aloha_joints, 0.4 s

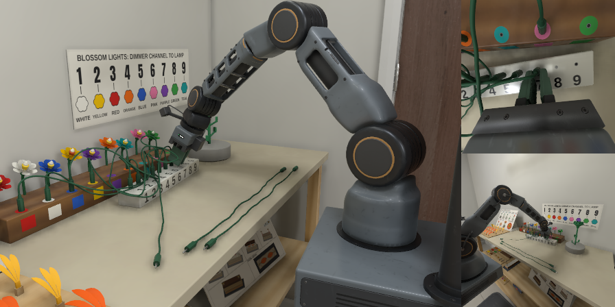R joints 21 36 93 24 28 -42, 613 -173 60, 47 2 -88, 3 -100 -1, 10. Torso joints 391. Base. Camera 51 790 366, 37 -89 -25, -92 -38 0
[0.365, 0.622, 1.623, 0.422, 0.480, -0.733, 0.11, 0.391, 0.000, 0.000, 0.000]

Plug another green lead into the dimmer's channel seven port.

[0.363, 0.624, 1.617, 0.402, 0.488, -0.713, 0.27, 0.391, 0.000, 0.000, 0.000]
